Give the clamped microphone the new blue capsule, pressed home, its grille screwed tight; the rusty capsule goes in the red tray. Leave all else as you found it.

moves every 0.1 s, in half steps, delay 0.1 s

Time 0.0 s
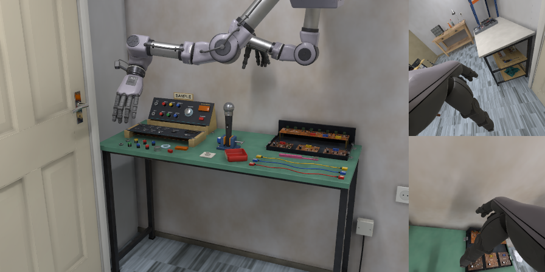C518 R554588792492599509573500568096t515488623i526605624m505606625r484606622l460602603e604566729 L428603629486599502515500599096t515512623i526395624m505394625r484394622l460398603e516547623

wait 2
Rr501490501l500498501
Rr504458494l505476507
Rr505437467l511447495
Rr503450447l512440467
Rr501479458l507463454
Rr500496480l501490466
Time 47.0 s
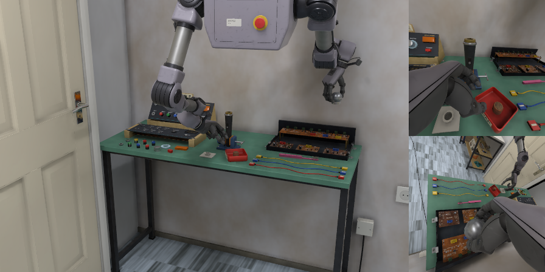C518 R648621760523597511413526459043t515517624i523575625m505575625r488543555l472540551e617566701 L514662741561578489472508404039t515480624i523426626m505426625r489460566l473463559e457589656

L447490598503520516500
L456498603502512513500
L467502607499504508500
L477506609494498504500
L490506602491494501500
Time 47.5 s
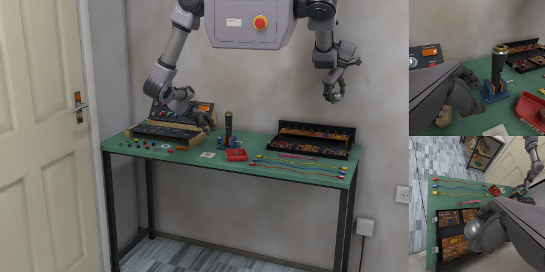C518 R648621760524597511413526459043t515517624i523575625m505575625r488543555l472540551e617566700 L502661768550585482459505409039t515480624i523426626m505426625r489460566l473463559e455590684

L503504590492492497500
L512502570493494495500
L513502543495496496500
L510502525
L504502508
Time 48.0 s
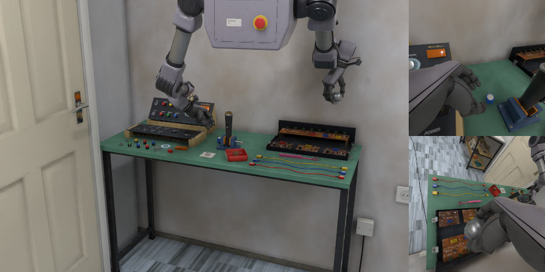C518 R648621760524597511413526459043t515517624i523575625m505575625r488543555l472540551e617566701 L503662786554582479464500407039t515480624i523426626m505426625r489460566l473463559e463590701

hold
hold
hold
hold
L506508500
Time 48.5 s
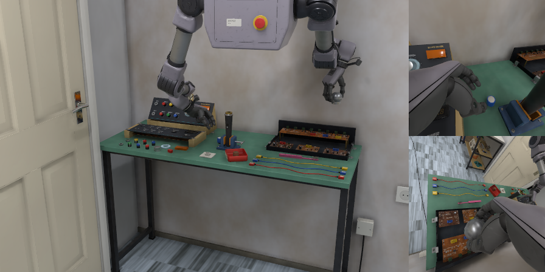C518 R648621760524597511413526459043t515517624i523575625m505575625r488543555l472540551e617566701 L503662787553582479464500407039t515480624i523426626m505426625r489460566l473463559e464590701

L513516498
L525530496
L534540495500498500500
L535542495
L527536495500500500500
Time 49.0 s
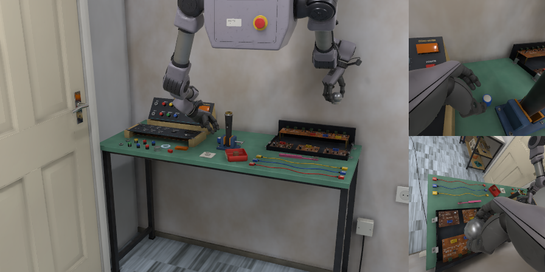C518 R648621760524597511413526459043t515517624i523575625m505575625r488543555l472540551e617566701 L510670786554582480465500406039t515480624i523426626m505426625r489460566l473463559e471591703

L518534496
L515534494
L515528494
L510520495
L505510498
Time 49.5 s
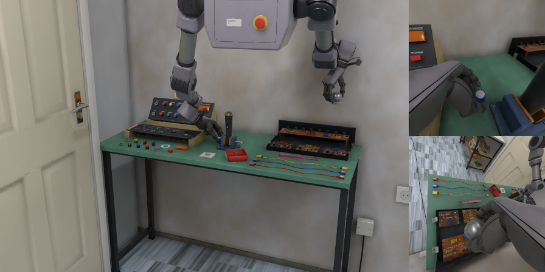C518 R648621760524597511413526459043t515517624i523575625m505575625r488543555l472540551e617566701 L514678784554582480465500407039t515480624i523426626m505426625r489460566l473463559e477590708

hold
hold
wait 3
L501502503t500498500i500502500m500501500
Lt500495500i499506500m500505500
Lt500495500
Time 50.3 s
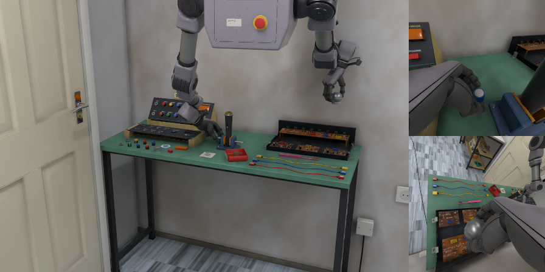C518 R648621760524597511413526459043t515517624i523575625m505575625r488543555l472540551e617566701 L514678785554582480464500407035t515478624i523429626m505427625r489460566l473463559e477590709

Lt500496500i499506500m500505500
Lt500496500i499506500m500505500
Lt500496500i499506500m500505500
Rt501518497i500492499m500491497 Lt500496500i499506500m500505500
Lt500501500i500501499m500505500
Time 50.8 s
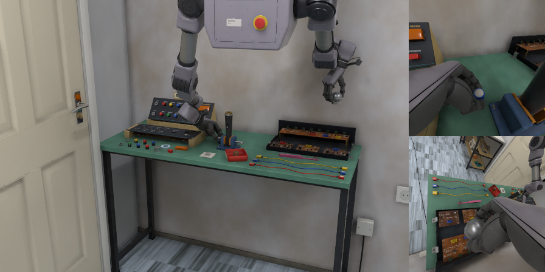C518 R648621760524597511413526459043t515517624i523575625m505575625r488543555l472540551e617566701 L514678785554582480465500407023t515474625i522436626m505435625r489460566l473463559e477590709

Lt500499500i500503499m500501500
Lt501488497i499508498m500504498r500500499
Lt502477493i499512496m500507496r500500497l500500498
Lt502477493m500508496
L500498500i499512496m500508497r500500497l500500497
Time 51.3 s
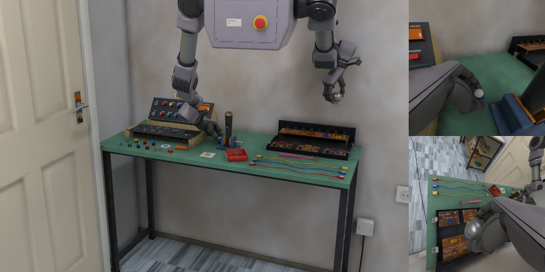C518 R648621760524597511413526459043t514517624i523575625m505574625r488543555l472540551e617566701 L514678785554582480465500407020t514472624i522438625m505437625r489460564l473463557e477590709

L500488500t503478493i499513496r500500497
L498476499m500509497l500500498
L496454501t504477493r500500497l500500498
L492434499502502501500i499514496m500510496l500500498
L486420497506502500500t504475491i499515495r500499497l500499498
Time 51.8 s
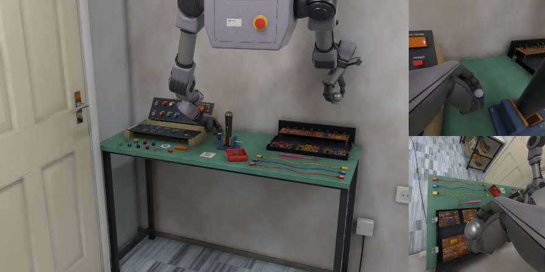C518 R648621760523597511413526459043t514517624i523575625m505574625r488543555l472540551e617566701 L513669785553582480464500407019t515472624i522437626m505437625r489460559l473463554e473592701

L483412494506502500500t504473490i499516494m500512495l500499498
L479404493504500501500t504472490i499517494r500499498l500499498
L480396491r500499498
L488400479498498499500l500499499
L500412464496498501500
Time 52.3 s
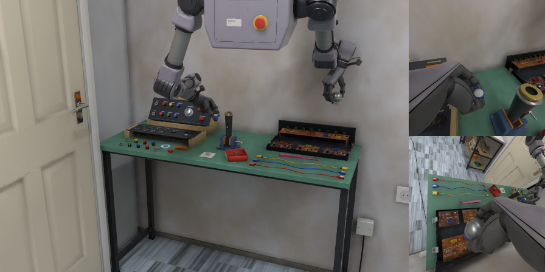C518 R648621760523597511413526459043t514517624i523575625m505574625r488543555l472540551e617566701 L509643782552584483464503407019t515472624i522438626m505437625r488458556l473461552e458590689

L511430451494498498500
L516448448495500496500
L515466457495502496500
L511480474
L506490489
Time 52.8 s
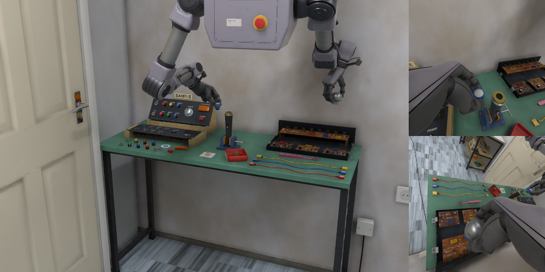C518 R648621760523597511413526459043t514517624i523575625m505574625r488543555l472540551e617566701 L512630771553582480465500406019t515472624i522438626m505437625r488458556l472461551e451589680

L501498496
hold
hold
hold
L510500497
L524500491502500501500
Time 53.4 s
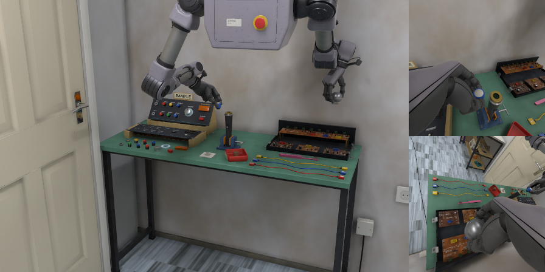C518 R648621760524597511413526459043t514517624i523575625m505574625r488543555l472540551e617566701 L512630770553582479465500406019t515472624i522438626m505437625r488458556l472461551e452589680

L542500483504500501500
L550500479504500501500
L545504480503500503500
L534508486
L520510492
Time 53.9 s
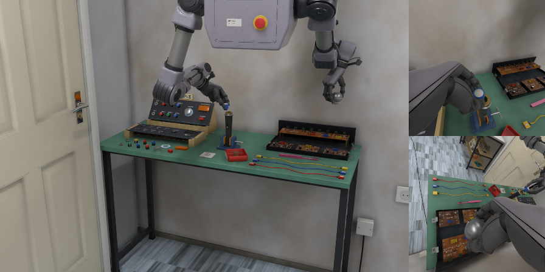C518 R648621760524597511413526459043t514517624i523575625m505574625r488543555l472540551e617566701 L523631766552584482465501406019t515472624i522438626m505437625r488458556l472461551e466594673

L507512498
L500512500
L500508500
L500506500
hold
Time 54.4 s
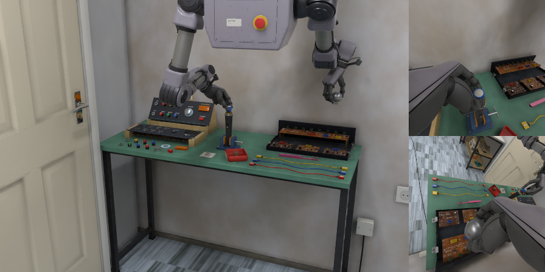C518 R648621760524597511413526459043t514517624i523575625m505574625r488543555l472540551e617566701 L524633765552584482465502407019t515472624i522438626m505437625r488458556l472461551e468595673

hold
hold
hold
Lt507459480i498524490m500518491r500499500l500499500
L500502500t508451471i498529486m500523487
L500504500t508451471i498530486m500524487
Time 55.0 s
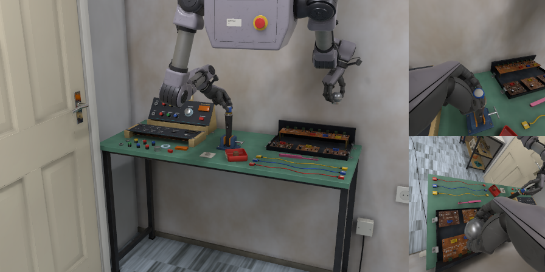C518 R648621760524597511413526459043t514517624i523575625m505574625r488543555l472540551e617566701 L524634765552584482465501406018t515471624i522437626m505437625r488457556l472460551e468595673

L498506499t509450470i497531485m500525486
L499510497503500499500
L498516493
L497522490502500501500
L496526488
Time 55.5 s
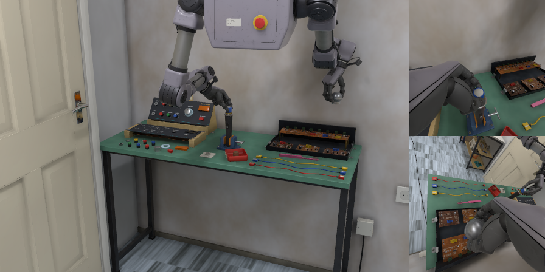C518 R648621760524597511413526459043t514517624i523575625m505574625r488543555l472540551e617566701 L524635765553583484465504407018t516470624i522437626m505438625r488457556l472460551e468595672

L496530486499500502500
L496532486499500502500
hold
Rt502518497i500492499
L497522490
L498512493492500504500
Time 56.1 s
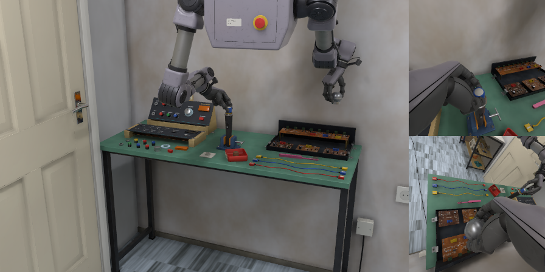C518 R648621760524597511413526459043t515517624i523575625m505574625r488543555l472540551e617566701 L524635765553583486465507407018t517470624i522437626m505437624r488457556l472460551e467595671

L501504498492500504500
L502498501493500502500
L500498500
L500498500
hold
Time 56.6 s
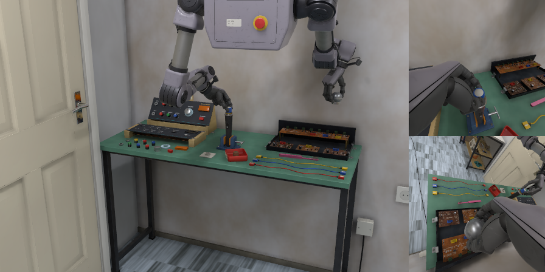C518 R648621760524597511413526459043t515517624i523575625m505574625r488543555l472540551e617566701 L524634765552584482464502407018t515470624i522437626m505437625r488457556l472460551e468595673

hold
L499496502t507454474i498529487m500523488
L501494503t506456477i498527488m500521489
L501492504t506459479i498526489m500520490
Lt506460481i498525490m500519491
Lt506461481i498524490
Lt506462482m500518491
Li498523491m500517492
hold
L499494502t504471489i499517494m500513494
L499498502t501490497i499506498m500505498
L500500500t500501500i500499500m500499500
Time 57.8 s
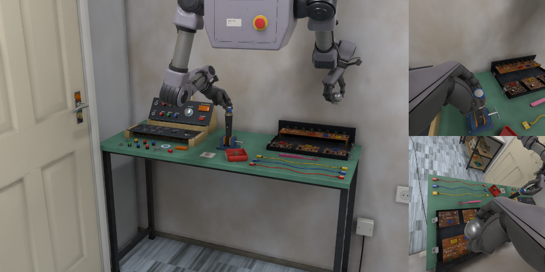C518 R648621760524597511413526459043t515517624i523575625m505574625r488543555l472540551e617566701 L524634765552584482465502407019t515472624i522437626m505438625r488457556l472460551e468595673

hold
L498502499i500499500m500499500
Lt500499500i500499500m500499500
L498500499t500501500i500497500m500497500
L496494501t500504499i501493499m500493500r500501503l500501502
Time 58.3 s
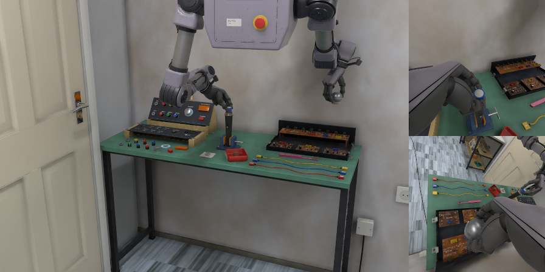C518 R648621760524597511413526459043t515517624i523575625m505574625r488543555l472540551e617566701 L524634765552583482464502407024t515474625i522435626m505435625r488457556l472460551e468595673

L493486502t500507499i501492499m500491500r500501505l501502505
L485472506t500506500i501493499m500492500r500501505l501502506
L478460507m500496500r500501505
L476452509t500501500m500499500r500501505l500501503
L478452507r500501504
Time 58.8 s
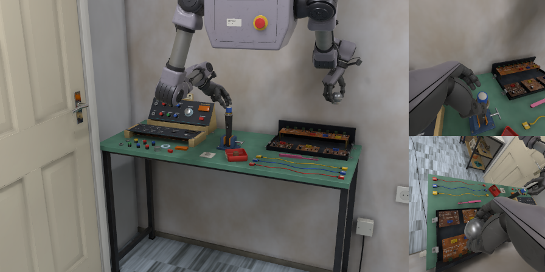C518 R648621760523597511413526459043t515517624i523575625m505574625r488543555l472540551e617566701 L521627767552584482464502407040t515481624i523426625m505425625r489459562l473462557e460593676

L486464504
L491478501l500500501
L496490501
hold
hold
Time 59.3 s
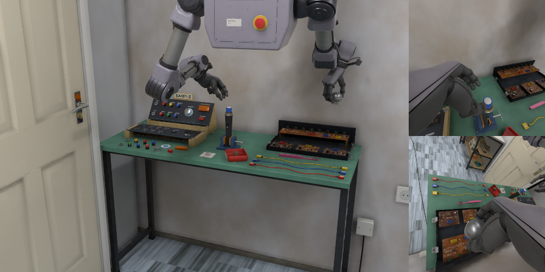C518 R648621760523597511413526459043t515517624i523575625m505574625r488543555l472540551e617566701 L518620767552584482464502407040t515481624i523426625m505425625r489460566l473463559e455590677

hold
B499500503
B496501510
B493501521
B489502532
B485502543
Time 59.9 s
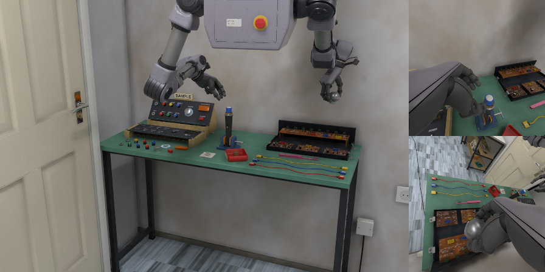C518 R642621763523597512414526455043t515517624i523575625m505574625r488543555l472540551e613566703 L512620765553583484468502405040t515481624i523426625m505425625r489460566l473463559e452590670

B482502553
B480502561
B477503568
B475503574
B473503578
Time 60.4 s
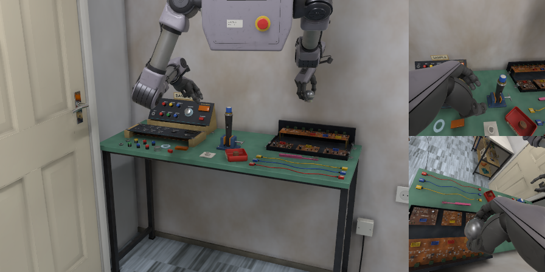C518 R610621773520597516426526438043t515517624i523575625m505574625r488543555l472540551e593565708 L483620746555583496490502401040t515481624i523426625m505425625r489460566l473463559e444590639

B473503579
B472503580
B473503580
B474503577
B476503572
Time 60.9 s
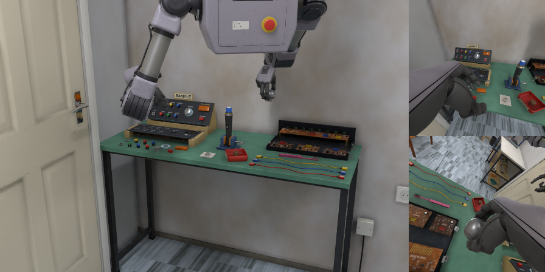C518 R565621774514597521448526419043t515517624i523575625m505574625r488543555l472540551e568565708 L450620712554583512519502402040t515481624i523426625m505425625r489460566l473463559e445590598

B478503565
B480502560
B483502549
B486502540
B490502530
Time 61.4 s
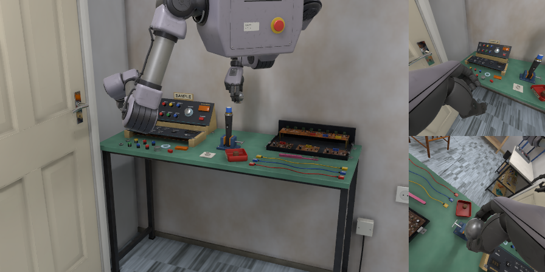C518 R532621767510597524467526409043t515517624i523575625m505574625r488543555l472540551e551566703 L434620681550583524540502408040t515481624i523426625m505425625r489460566l473463559e453590571

B494501520
hold
hold
hold
hold
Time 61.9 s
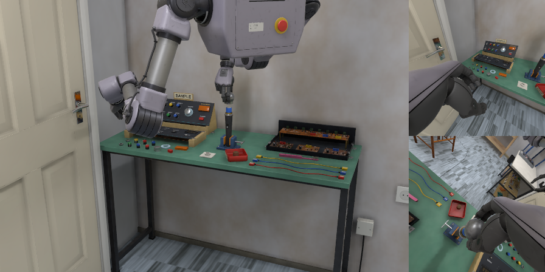C518 R525621765508597525471526408043t515517624i523575625m505574625r488543555l472540551e548566702 L431620674549583526544502410040t515481624i523426625m505425625r489460566l473463559e455590567

hold
R500508500
R500520500500498500500
R499536498499498498500
R497544499499496498500
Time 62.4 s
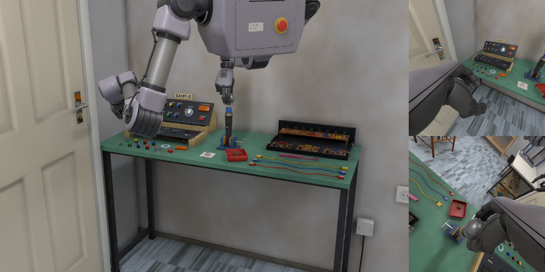C518 R525624765508597524472526408043t515517624i523575625m505574625r488543555l472540551e548565702 L431620674549583526544502410040t515481624i523426625m505426625r489460566l473463559e455590567

R498540501
R500530500
R500520500
R500514500
R500508500
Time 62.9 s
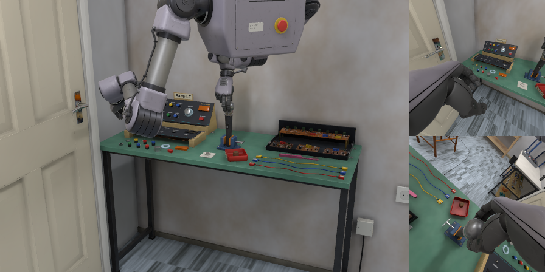C518 R525633765509597524473526407043t515517624i523575625m505574625r488543555l472540551e546562704 L431620674549583526544502410040t515481624i523426625m505425625r489460566l473463559e455590567

hold
Ri500492499m499492498
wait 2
R497504499499528498500
R497504499499560498500
R498504501500590500500
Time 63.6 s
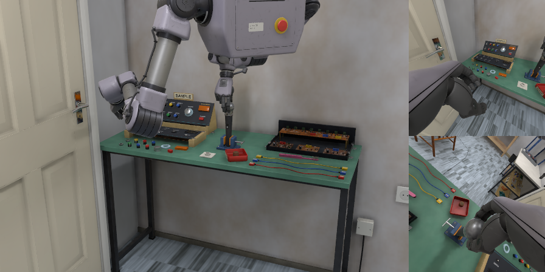C518 R525633765514596522456526414043t515517624i523575625m505574625r488543555l472540551e548564703 L431620674549583526544502410040t515481624i523426625m505425625r489460566l473463559e455590567

R496504502501608502500
R496504502501618502500
R497504503501618502500
R499504503499620503500
R499504503499622503500
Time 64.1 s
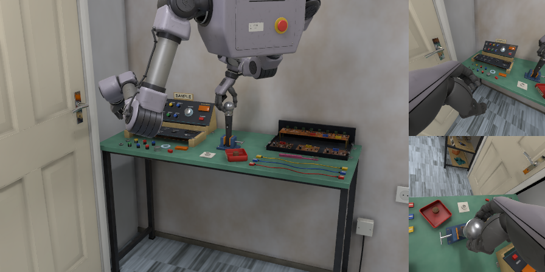C518 R525633765526596503405527484043t515517624i523575625m505574625r488543555l472540551e558578693 L431620674549583526544502410040t515481624i523426625m505425625r489460566l473463559e455590567

R499504503500618500500
R501504502500618500500
R501504502501618502500
R503504501503620501500
R503504501502618499500
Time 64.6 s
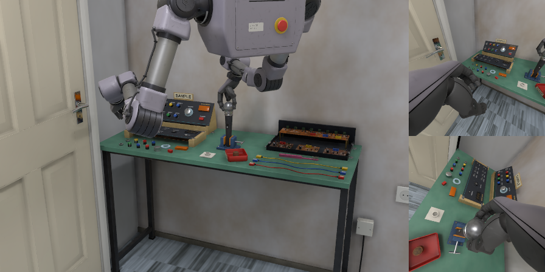C518 R525633765514597478441526576043t514516624i523575625m505574625r488543555l472540551e558586681 L431620674549583526544502410040t515481624i523426625m505426625r489460566l473463559e455590567

R502504499500620500500
R502504499500620500500
R502504499499618498500
R501504497499620498500
R503502497501620497500
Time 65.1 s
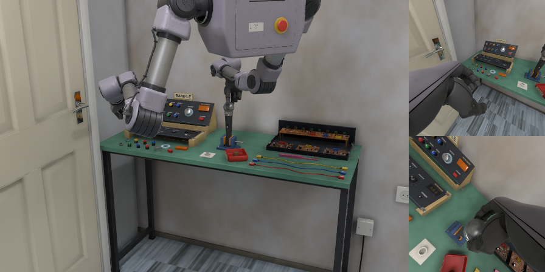C518 R525633765487596476540527588043t514517624i523574625m505574625r488543555l472540551e549584679 L431620674549583526544502410040t515481624i523426625m505426625r489460566l473463559e455590567

R503502497501618497500
R500502496499618498500
R500502496497620499500
R500504496497614499500t503514498i500494499m499494499
R498502496499602498500t501505500i500498500m500498500
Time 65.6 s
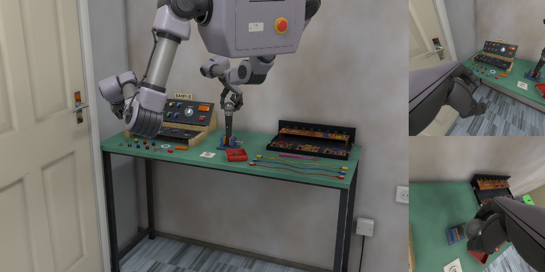C518 R525633765473596499596527506043t514517624i523575626m505575625r488543555l472540551e542574689 L431620674549583526544502410040t515481624i523426625m505426625r489460566l473463559e455590567

R498502496499578498500t500499500i500501500m500500501
R498502496497546499500m500500499
R499502498t500499500m500500499
Rt500499500i500501500m500501500
Rt500497500i500503500m500503500
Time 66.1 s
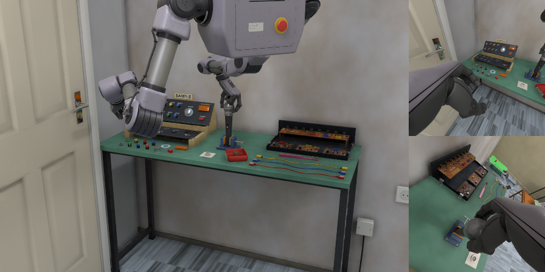C518 R525634765477597510589525461046t513515624i523577626m505576625r488543555l472540551e540568694 L431620674549583526544502410040t515481624i523426625m505426625r489460566l473463559e455590567

Rt501494500i501508500m500507500r500499503l500499502
Rt501494500m500507500r500497506l500498505
Rt501496500r500498507l501498506
R500500500500496500500r500499506l500499505
R501500502501474502500t501500500r500500504l500500504
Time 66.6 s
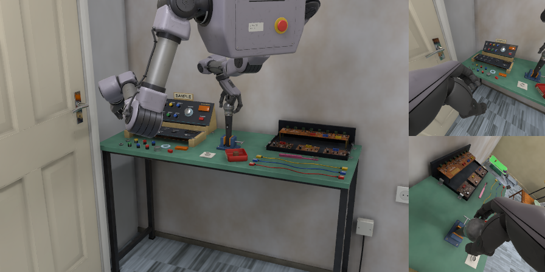C518 R525634765477597510589525461060t514509624i524584626m505584625r489540562l473538556e540569694 L431620674549583526544502410040t515481624i523426625m505426625r489460566l473463559e455590567

R501500502501446502500r500500503l500500502
R501500502500416500500
R499500503500394500500
R497498503500384500500
R499498503502380499500
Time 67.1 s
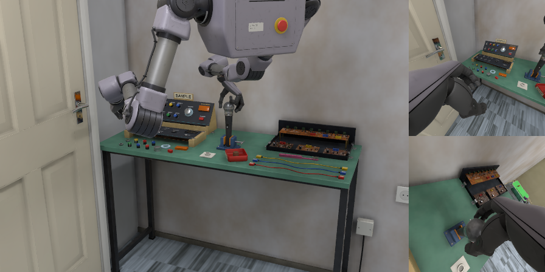C518 R525633765475596493593526525060t515509624i524585626m505584625r489540566l473538559e544578685 L431620674549583526544502410040t515481624i523426625m505425625r489460566l473463559e455590567

R499500503502382499500
R499500503500382500500
R496498502500382500500
R495498502501382502500
R496500500501384502500
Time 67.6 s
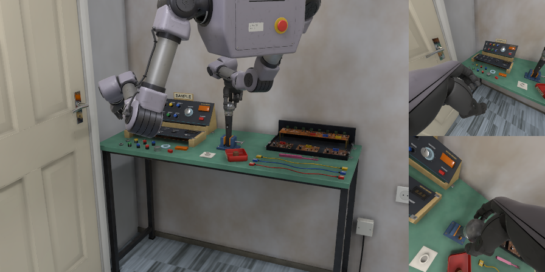C518 R525633765495597475521526594060t515509624i524585626m505584625r489540566l473538559e552585678 L431620674549583526544502410040t515481624i523426625m505425625r489460566l473463559e455590567

R496498500500382500500
R497500497498384501500
R497498497498382501500
R497500497498384501500
R497500497498384501500
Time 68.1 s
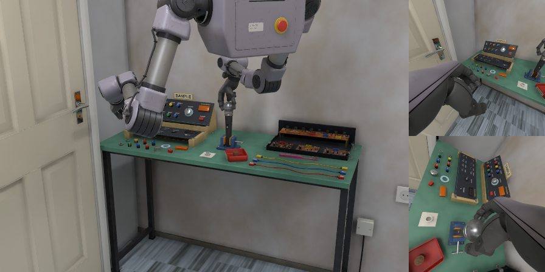C518 R525633765521596484427526563060t515509624i524585626m505584625r489540566l473538559e559584685 L431620674549583526544502410040t515481624i523426625m505426625r489460566l473463559e455590567

R498500496498382501500
R500498496498384501500
R500498496498382501500
R502500495498382501500t500501500i500499500m500499500
R502500495498380501500t500505500i500496500m500495500
